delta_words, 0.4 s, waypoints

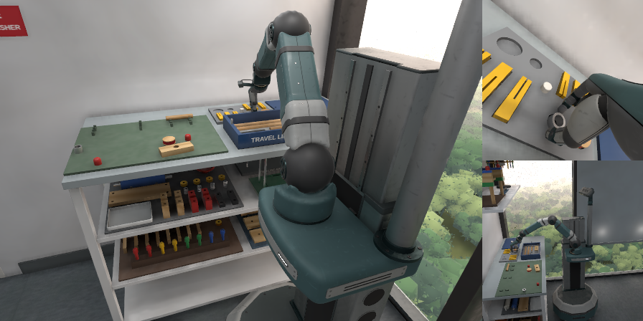R 56 432 1217, 0 100 -1, -11 1 99, 19, tips 15 23 125, 15 69 126, 7 44 66. Base. Camera 460, 0 49 87, 100 -1 0

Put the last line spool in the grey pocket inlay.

R up 7 close 1t500501500i500501500m499499508 B500500500
